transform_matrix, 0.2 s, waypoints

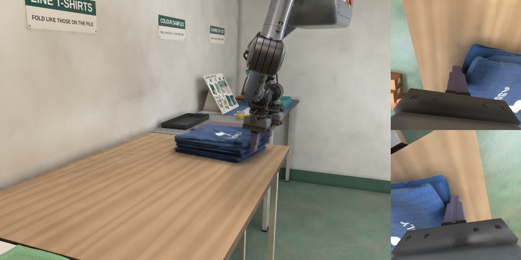R 179 8 59, 8 0 -100, -100 -2 -8, 0. L 174 167 58, 9 0 -100, 100 2 9, 0. Base. Camera -367 1428 423, 53 -82 -21, -84 -54 0
right matrix: 0.022 -0.996 0.084 0.179 -1.000 -0.022 0.002 0.008 0.000 -0.084 -0.996 0.059; gripper: 0.000
left matrix: -0.024 0.996 0.088 0.174 1.000 0.024 0.002 0.167 0.000 0.088 -0.996 0.058; gripper: 0.000
base: 0.000 0.000 0.000

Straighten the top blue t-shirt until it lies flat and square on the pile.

right matrix: 0.024 -0.996 0.083 0.174 -1.000 -0.023 0.002 0.007 0.000 -0.083 -0.997 0.060
left matrix: -0.024 0.996 0.087 0.170 1.000 0.024 0.002 0.168 0.000 0.087 -0.996 0.059; gripper: 0.003
